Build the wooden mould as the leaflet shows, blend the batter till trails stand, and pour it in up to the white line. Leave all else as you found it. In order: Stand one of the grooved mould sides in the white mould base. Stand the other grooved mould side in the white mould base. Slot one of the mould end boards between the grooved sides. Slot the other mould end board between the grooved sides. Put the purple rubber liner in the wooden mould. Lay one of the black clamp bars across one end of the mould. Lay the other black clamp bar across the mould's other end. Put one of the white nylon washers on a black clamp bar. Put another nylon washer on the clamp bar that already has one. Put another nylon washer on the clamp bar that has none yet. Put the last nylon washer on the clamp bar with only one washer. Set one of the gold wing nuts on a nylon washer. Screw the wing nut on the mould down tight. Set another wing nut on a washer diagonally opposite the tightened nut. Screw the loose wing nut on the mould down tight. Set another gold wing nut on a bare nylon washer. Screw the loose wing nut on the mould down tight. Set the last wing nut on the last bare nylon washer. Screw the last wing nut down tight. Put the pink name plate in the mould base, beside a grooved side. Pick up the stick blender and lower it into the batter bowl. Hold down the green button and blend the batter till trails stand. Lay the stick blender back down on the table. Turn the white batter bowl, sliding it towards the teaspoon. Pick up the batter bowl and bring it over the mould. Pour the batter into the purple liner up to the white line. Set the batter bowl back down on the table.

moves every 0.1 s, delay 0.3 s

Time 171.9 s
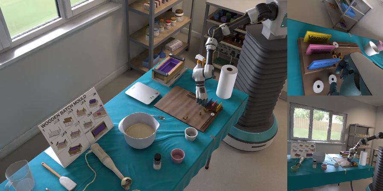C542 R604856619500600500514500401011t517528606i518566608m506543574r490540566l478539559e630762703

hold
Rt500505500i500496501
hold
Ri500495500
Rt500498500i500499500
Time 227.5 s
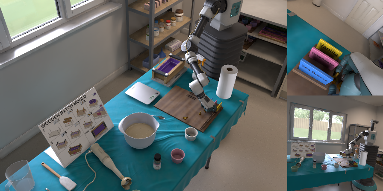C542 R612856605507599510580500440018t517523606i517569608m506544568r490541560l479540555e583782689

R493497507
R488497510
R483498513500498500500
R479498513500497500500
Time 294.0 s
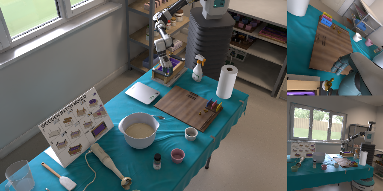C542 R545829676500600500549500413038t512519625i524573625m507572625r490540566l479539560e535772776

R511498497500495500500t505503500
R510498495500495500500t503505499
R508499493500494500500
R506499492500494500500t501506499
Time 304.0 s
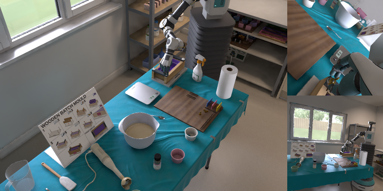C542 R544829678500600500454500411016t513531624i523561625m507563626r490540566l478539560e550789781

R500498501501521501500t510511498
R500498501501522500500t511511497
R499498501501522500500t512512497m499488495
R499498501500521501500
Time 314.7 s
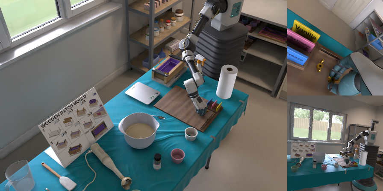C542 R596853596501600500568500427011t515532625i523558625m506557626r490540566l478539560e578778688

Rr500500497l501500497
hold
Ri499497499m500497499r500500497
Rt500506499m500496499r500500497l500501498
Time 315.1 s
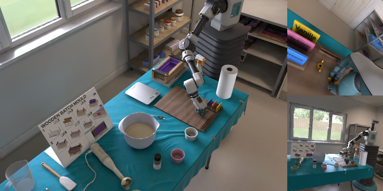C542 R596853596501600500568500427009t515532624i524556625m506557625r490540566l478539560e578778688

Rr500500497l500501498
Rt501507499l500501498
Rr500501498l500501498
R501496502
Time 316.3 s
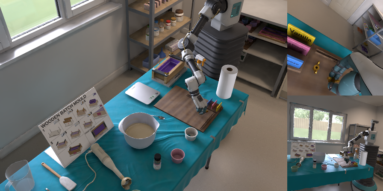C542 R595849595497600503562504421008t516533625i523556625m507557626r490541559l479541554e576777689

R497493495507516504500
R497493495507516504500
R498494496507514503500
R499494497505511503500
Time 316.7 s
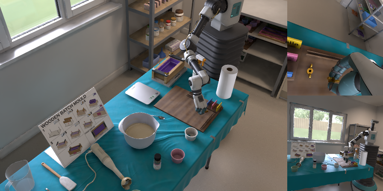C542 R594846593494599514542515411008t516533625i523556625m507557626r490541559l479541554e580779687

R499495499504507502500
hold
R500498501
hold
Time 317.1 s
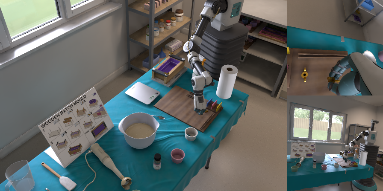C542 R593844592493597523525524406008t516533625i523556625m507557626r490541559l479541554e586780683

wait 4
R500497502
hold
hold
hold
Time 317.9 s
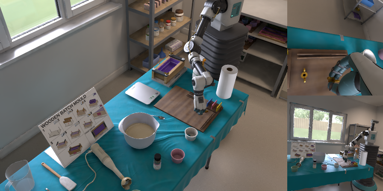C542 R593844592493597524524525406008t516533625i523556625m507557626r490541559l479541554e587780682

hold
Rt500507498m499495498r500501499 B495499498
B487498495
B477497491
B467495488
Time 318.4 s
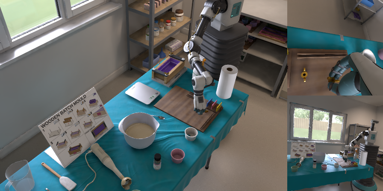C542 R593844592493597524524525406008t516533625i523556625m507557626r490541559l479541554e587780682

B458494484
B451493481
B445492479
B439491477
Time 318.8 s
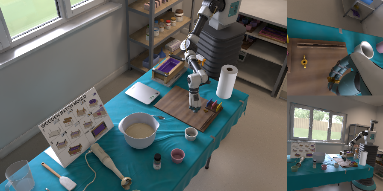C542 R584844599493597525522526406008t516533625i523556625m506556625r490542559l479541554e578780691

B435491475
B433491474
B432491474
B434491475
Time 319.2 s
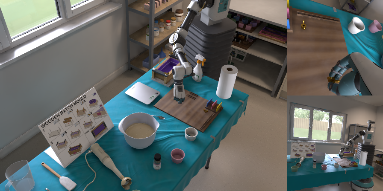C542 R559844622495597525516525405008t516533625i523556625m506556625r490542559l479541554e560780713

B436491475
B441491477
B445492478
B451493481
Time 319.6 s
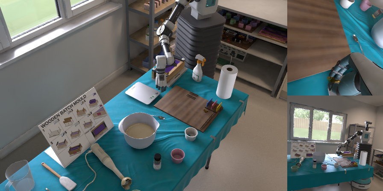C542 R531844652497597525509525404008t516533625i523556625m506556625r490542559l479541554e539780742

B459494484
B468495488
B477497491
B486498495
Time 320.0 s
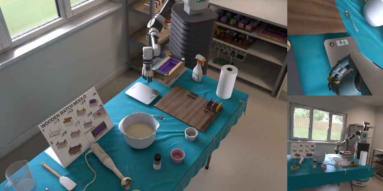C542 R509844679499597525503525403008t516533625i523556625m506556625r490542559l479541554e523780768

Rt499507498i500498500
hold
hold
hold
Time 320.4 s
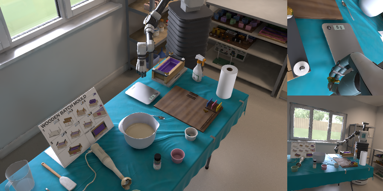C542 R500844691499597525500525403008t516533625i523556625m506556625r490542559l479541554e517780780

hold
hold
R502494502499502500500
R505490502498506500500
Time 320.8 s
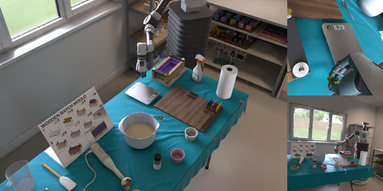C542 R500844690499597525500525403008t515533625i524556626m506556626r490542559l479541554e516780780

R510483504496511501500
R514478506495515501500
R517473507494518501500
R518472507493519501500i499497498m500495497l500500499
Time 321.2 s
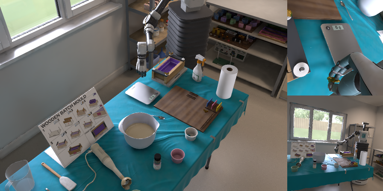C542 R500843691500597524497524403008t515533625i524556626m506556626r490542559l479541554e515780781

R518472507493520502500t500508498r499500499
R517473507494520502500t500509497r499501498l500501498
R518476506494520503500
R519482506494520503500r500501498
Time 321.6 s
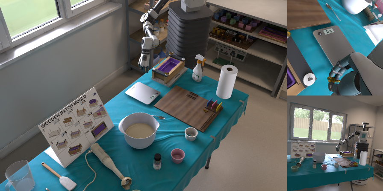C542 R506834693503599516475516405008t515533625i524556626m506556625r490542559l478541553e510780789

R519488506494520503500
R519493506495520504500
R517498505496517504500
R514502504497514503500
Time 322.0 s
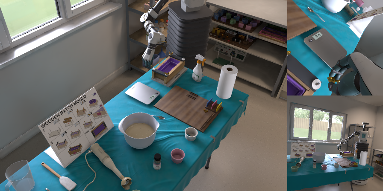C542 R512826694502600508453508412008t515533624i523556625m506556625r490543557l478542552e511783793

R508503503498508502500t499507499
R504503502499504501500t499506499i500498500r500500501
R501501501l501499501
Rt500507498m500496498r500499502
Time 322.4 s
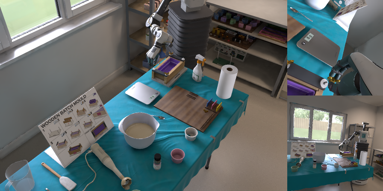C542 R519824696498600500431499428008t515533624i523556625m506556625r490543556l478542551e522791793

hold
hold
hold
R501500500500500498500
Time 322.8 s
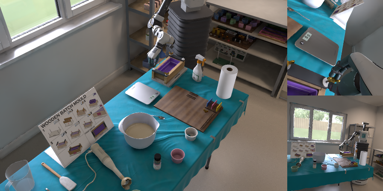C542 R520826697498600499428498430008t515533625i524556625m506556625r490543557l479541552e525793793

R500501500499500496500
R500502500499500495500
R500502500499500495500
R500503500
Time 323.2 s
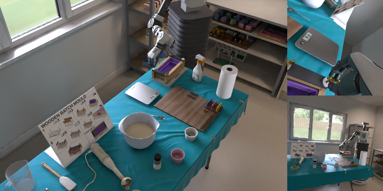C542 R520826696498600499428498430008t515533625i524556625m507557625r490542558l479541552e524793793

R500503500500500498500
R501503501
R501501501
R501500501
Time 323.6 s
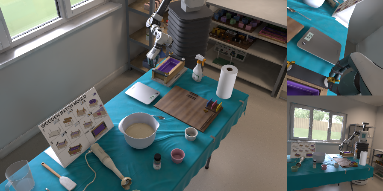C542 R519827696504600498428502430008t515533625i524556625m507557625r490542558l479541552e521791794

hold
R501499500
hold
hold
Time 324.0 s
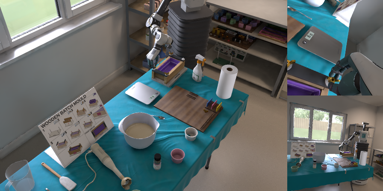C542 R520829696505600498428503430008t515533625i524556625m507557625r490542558l479541552e521791794

hold
R501499501
R501501501t501506498i499497499l500500501
R501502501
R501502501
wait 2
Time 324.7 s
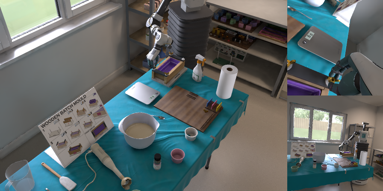C542 R520829696505600498428503430008t515533625i524556625m507556625r490542558l479541553e522791794

Rt501508498
Rt501509498r500500499l500500499
Rt501510498i499496499m499495499
Rr500501498l500501498
hold
Rt500504499i500498499m500498499
Rt500500499i500500499m501500500r500499501l500499501
R500499501t500498500i500502500m501502500
R501498501500500502500t500496500i500505500m500504500
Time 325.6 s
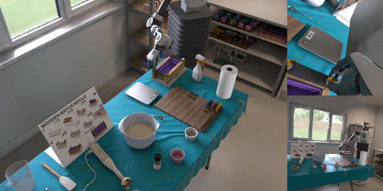C542 R520830696505600498428503430008t516533625i523556626m506556625r490543557l478542551e522792794

R502495500501500503500t500490500i500513500m500512499r500500502l500500502
R502493498501500503500t500487500i500515500m500515500r500499504l501499504
R501493497501500503500t500492500i500511500m500511500
R501495495t499498499l500500503
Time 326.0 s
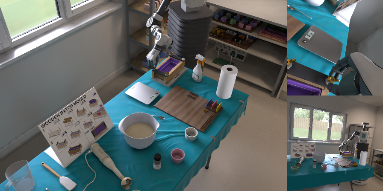C542 R520830696504600499428502430014t516530625i524560625m507559625r490542558l478541552e522792794

R501496492500499502500t499501500r500500502l500500502
R501497489500496501500r500500502
R501498489500494501500r500500502l501500502
R500498489500493500500r500500502
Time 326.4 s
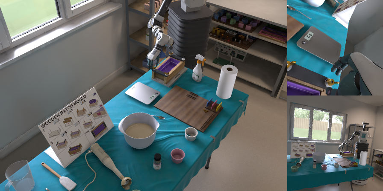C542 R520828695501600500428501430036t515521624i524573625m507572625r490541562l478540557e525793792

R499498491500494500500r500500502
R497498491499494500500r500500502l500499501
R495498492499493500500t502503499
R494498493499493500500t502505499
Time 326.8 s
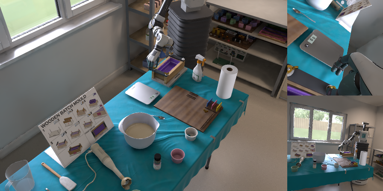C542 R520828690500600500434500425038t514519625i524573625m507572625r490541564l479540559e526792789

R493498495500493501500t502507499
R492499498500494501500
R492499500500493500500t500507499
R492499503500493500500t498506499
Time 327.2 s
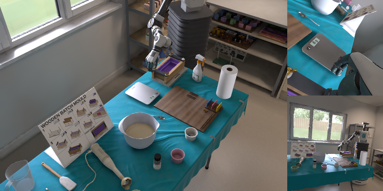C542 R518828687500600500441500419040t516517625i524573625m507572625r490541566l478539559e524790788

R493498505500493500500
R494499507500493500500t497502500
R496499508500493500500t496500500
R498499510500493500500t496498500
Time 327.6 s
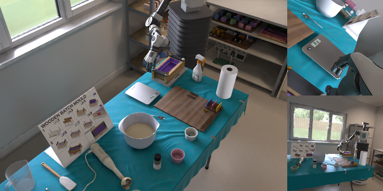C542 R515828687500600500449500414033t518524624i524573625m507572625r490541566l478539559e520788789

R500499511500493500500t496497500
R503499511500493500500t496495500
R505500511500493500500t496494501
R507500509500493500500t497493501
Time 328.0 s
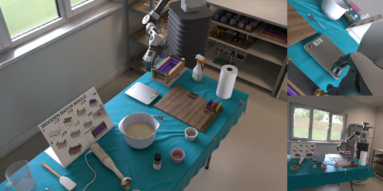C542 R513828689500600499457500410031t516527623i524573625m507572625r490541566l478539559e514785792

R509499508501493500500t499493501
R511498506500493500500t500493501
R512498504500494500500t502494501
R512499502500494500500
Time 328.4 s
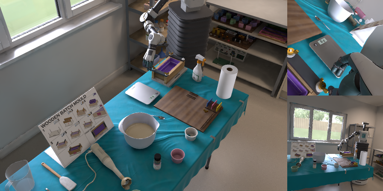C542 R514828693500600500465500406033t512524624i524573625m507572625r490541566l478539559e509782796

R512499499500494500500t504497501
R512499496500493500500
R511498494500493500500t505500500
R510498493500493500500t505501500
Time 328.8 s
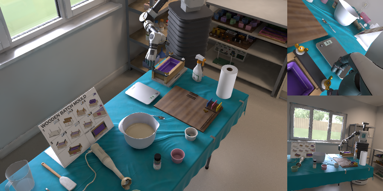C542 R518828694500600500473500404039t511519625i524573625m507572625r490541566l478539559e508782797

R508498492500493500500t505503500
R506499491500494500500
R504498491499494500500t504505499
R502499491499494500500t503506499
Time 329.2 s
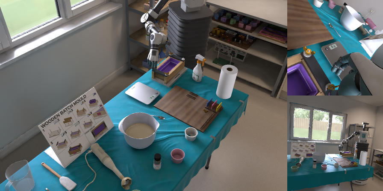C542 R522828692500600500483500401041t514517625i524573625m507572625r490541566l478539559e511784796

R499498491500493500500t502506499
R497498491500493500500t500506499
R495498493500493500500t499506499
R494498495500494500500t498506499
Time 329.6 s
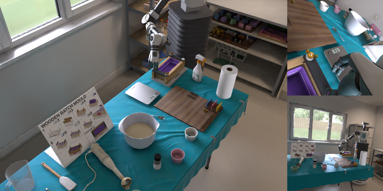C542 R523828689500600500491500400039t518518625i524573625m507572625r490541566l478539559e513784793

R493498497500494500500
R493499499500493500500t497504500
R492499502500493501500t496502500
R492499505500493501500t495501500
